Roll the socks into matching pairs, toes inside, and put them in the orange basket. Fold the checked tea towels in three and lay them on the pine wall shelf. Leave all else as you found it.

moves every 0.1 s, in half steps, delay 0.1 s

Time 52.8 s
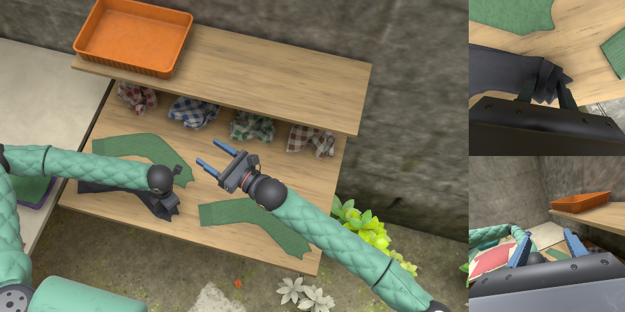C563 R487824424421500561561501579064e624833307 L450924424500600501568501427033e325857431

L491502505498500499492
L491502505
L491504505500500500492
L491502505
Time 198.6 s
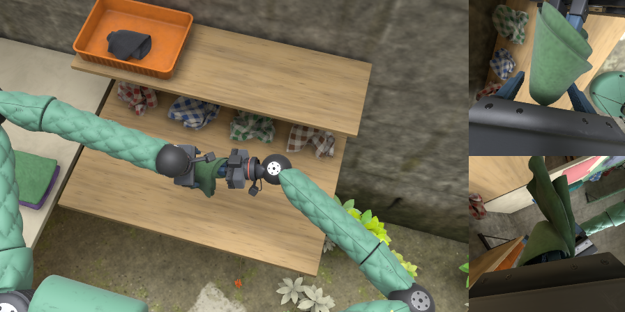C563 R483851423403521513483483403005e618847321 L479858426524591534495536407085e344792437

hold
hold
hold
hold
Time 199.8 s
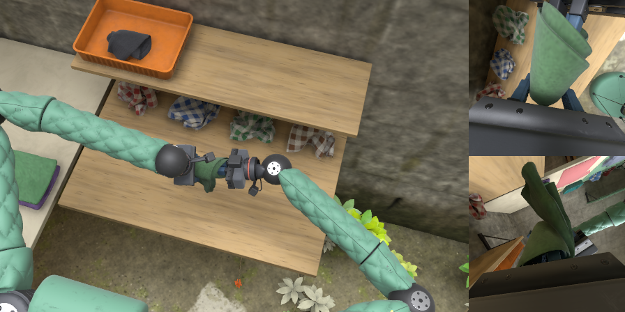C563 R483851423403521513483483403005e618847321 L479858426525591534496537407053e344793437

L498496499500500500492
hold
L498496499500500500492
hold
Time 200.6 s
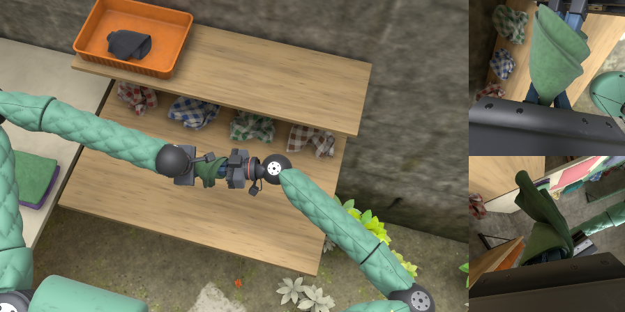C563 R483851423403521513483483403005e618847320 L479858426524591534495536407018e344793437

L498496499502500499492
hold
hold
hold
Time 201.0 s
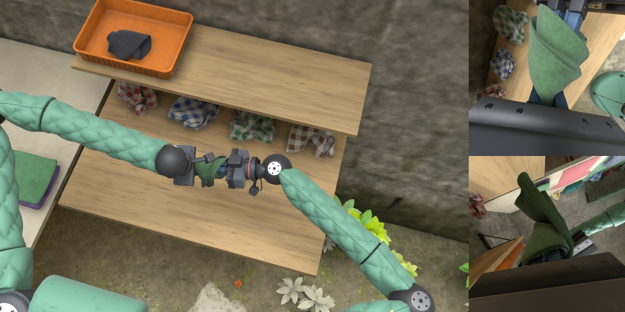C563 R483851423403521513483483403005e618847320 L479858426524591535495537407015e344793437

L500498500499500498493
hold
L498496499
hold
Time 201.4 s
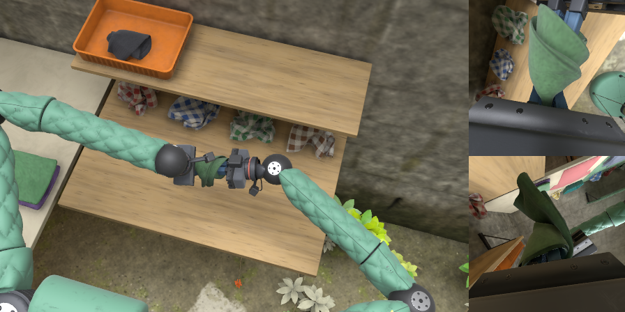C563 R483851423403521513483483403005e618847320 L479859426525591534495536407014e344793437

L499496498500498500494
hold
L500496500502500499500
hold
hold
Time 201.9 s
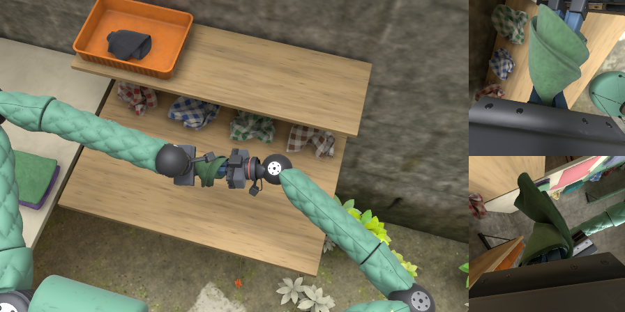C563 R483851423403521513483483403005e618847320 L479858426525591534495536407014e344793437

R495498497500500500510
R495498497500500500507
hold
hold
hold
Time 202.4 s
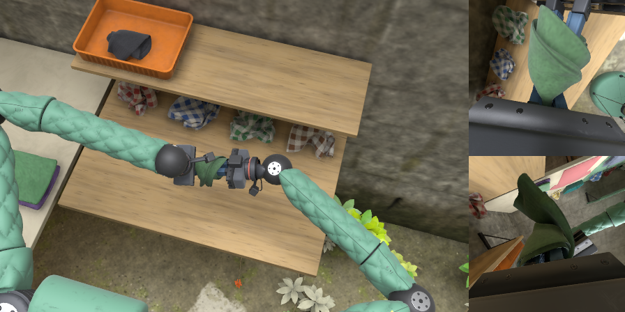C563 R483851423403521513483484403011e618848320 L479858426525591534495537407014e344793437

hold
hold
R497498497
R501496496
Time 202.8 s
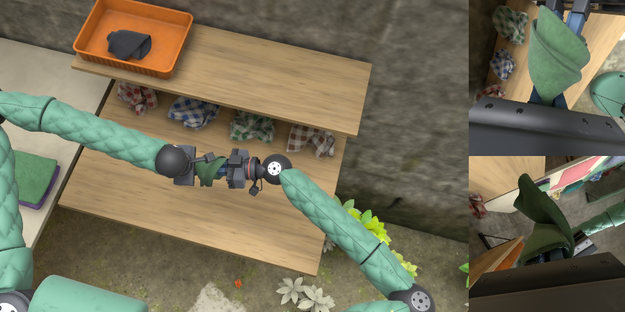C563 R483851423403521513483484403011e618848320 L479858426525591534495537407014e344793437

R503496495
R505496496
R507496496
R511494496 L496498499500500500492
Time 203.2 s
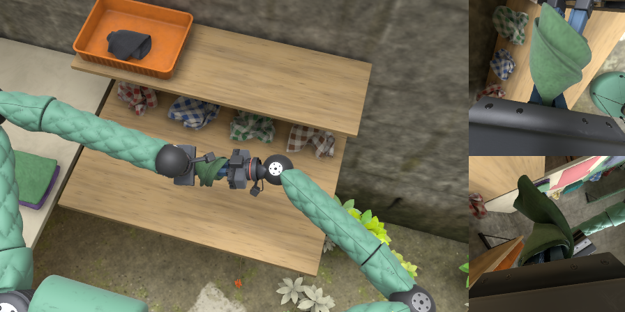C563 R484851423403521513483484403011e618848319 L479858426525590535495537407013e344793437

R513494496
R513494496
R513494494 L498496499500498500495
R515492495
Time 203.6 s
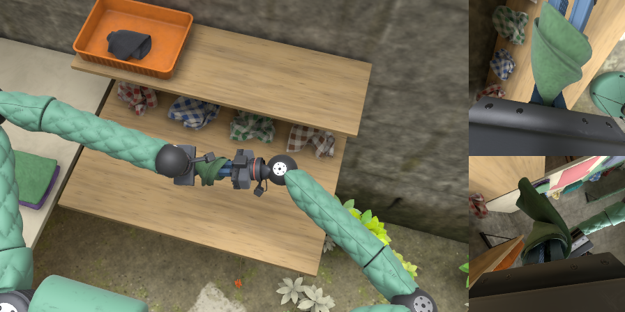C563 R487850423403521513483483403012e619847317 L479858426525591534495537407011e344793437

R517492495
R519492494
R519492494
R522492495
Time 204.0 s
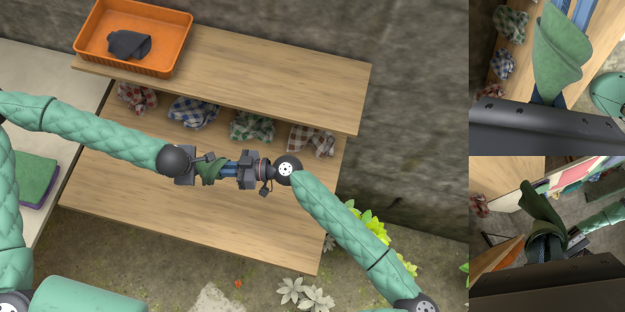C563 R491849422403521513483483403012e620847314 L479858426524591535496537407011e344793437

R524492495
R525492494
R528490496
R530490495
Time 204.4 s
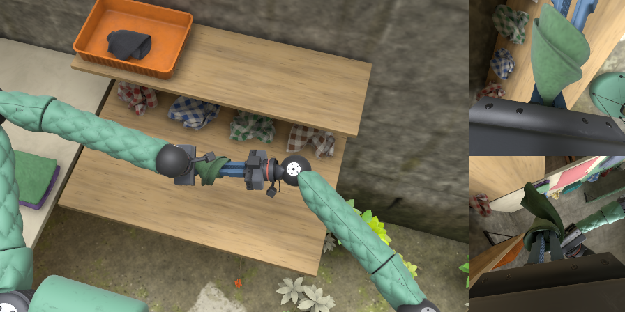C563 R496848421403521513483483403012e621846310 L479858426524591535496537407011e344793437

R531490493
R533490492
R534488494
R528488496
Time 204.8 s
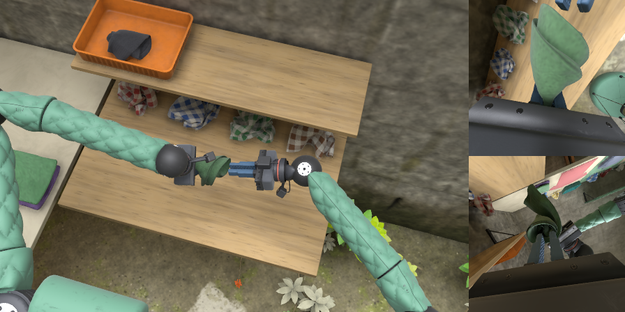C563 R504847420403521513483483403012e623846305 L479858426524591535496537407011e344793437

R522492495
hold
R499496498
hold
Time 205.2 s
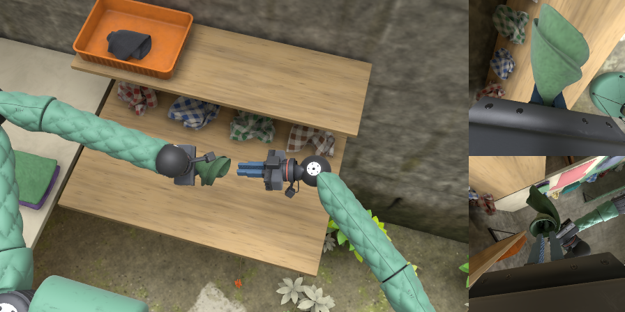C563 R509845420403521513483483403012e624845302 L479858426524591535496537407011e344793437

hold
R498508499505498494500 L492484500500496500500
R500522500511496488500 L487466504498490501500
R501536504519492480500e496500520 L478446509496484499500e488474489
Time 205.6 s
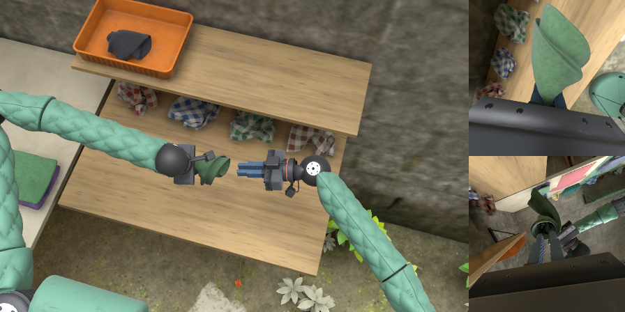C563 R509847420404523513484486402012e623845302 L478856427524591535498536407011e344792437

R502546506524490476500e495498525 L473434514496480499500
R502550508527488473500 L468426520496478499500
R504552507527488471500 L468428524496476501500
R505550511527488471500 L465428529496476501500
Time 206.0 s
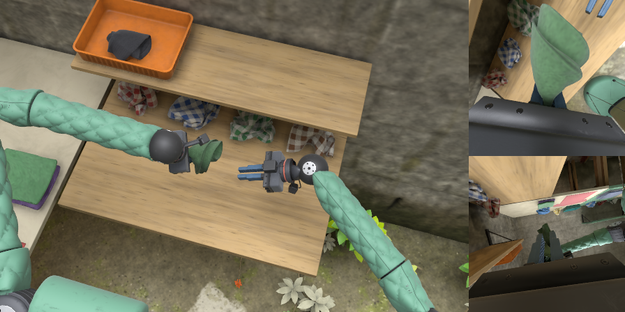C563 R510857421408537511490506401012e623844305 L473843430519592535512533406011e340785434

R507548510525490473500 L466430531496476501500
R507550510525488472500 L462428533494474500500e479476486
R509546510525486472506 L459428536494472500500e476474484
R510544512525486472500 L454424541494468500500e476476484
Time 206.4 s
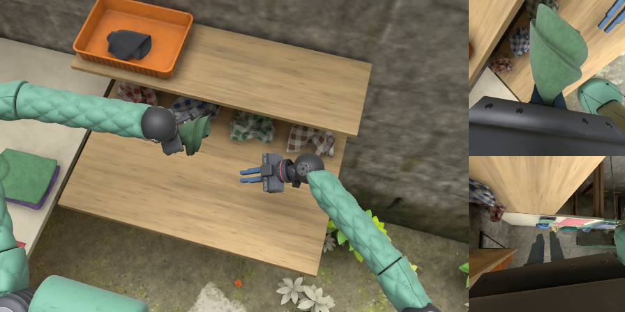C563 R512868424416553512502525403012e622845308 L466829437512593534529530409011e334779430

R514546512522486470510 L452422548493466498500e481480485
R517546514522486470500 L450418557493466498500
R519542515520484471505 L448422562494466500500
R522542516520484471500 L448430564494466500500
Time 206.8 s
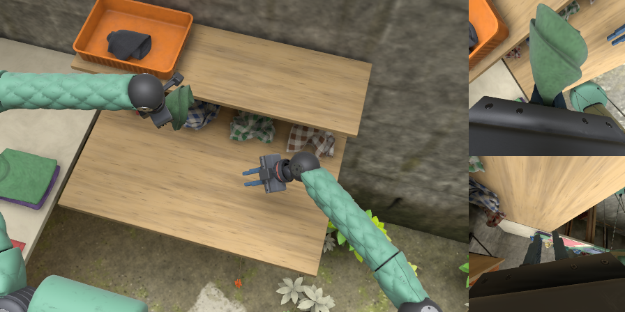C563 R516878427427567514519539410027e622844311 L456813449505595531550525417011e328774426

R524538516520486471504 L453440565496466499500
R526536515522486470500 L457456565495466497500e501492496
R526534517522484468506 L463470564493466498500
R526534517518482469500 L468482566495468497500
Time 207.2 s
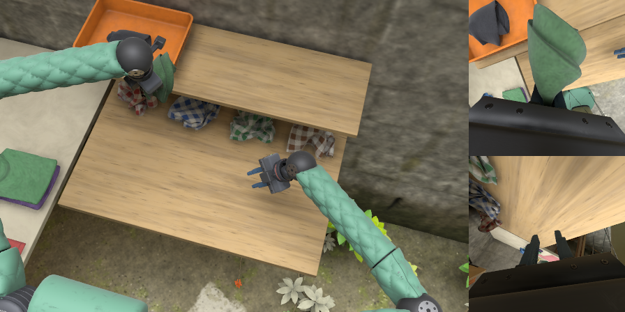C563 R521887430440578517538546420037e621844313 L447802463499596527569520430011e325771423

R527534519517482468505 L472488573497470497500
R529532520515482468500e492496528 L473492577498470499500
R529528520515482468505e492494528 L477490576498470499500
R534524521517482468500e493492525 L482490572497470497500
